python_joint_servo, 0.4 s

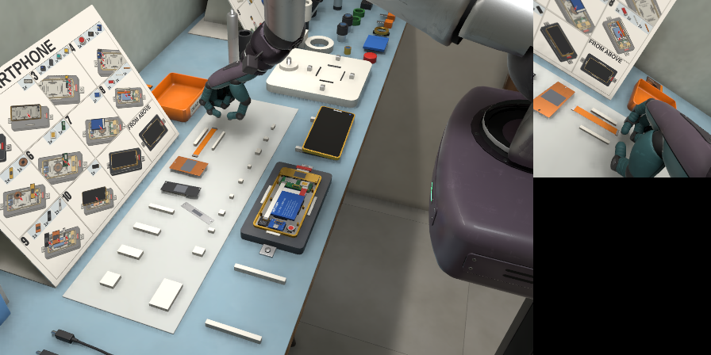R joints 13 77 -37 80 -70 -51 73, 574 -268 32, -1 13 -99, 100 0 -1, 4, tips 18 33 106, 18 61 108, 7 43 74, -10 40 66, -22 39 59. Torso joints 854. Camera 189 556 674, 25 -71 -66, -94 -34 1
arm.servo_j([0.234, 1.349, -0.644, 1.400, -1.220, -0.885, 1.270])
arm.gripper.move(0.004)
arm.move_thumb(0.018, 0.033, 0.106)
arm.move_index(0.018, 0.061, 0.108)
arm.move_middle(0.007, 0.043, 0.074)
arm.move_ring(-0.010, 0.040, 0.066)
arm.move_little(-0.022, 0.039, 0.059)
torso.move(0.854)

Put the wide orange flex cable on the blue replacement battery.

arm.servo_j([0.262, 1.390, -0.639, 1.316, -1.226, -0.879, 1.294])
arm.move_index(0.018, 0.061, 0.107)
arm.move_little(-0.021, 0.040, 0.058)
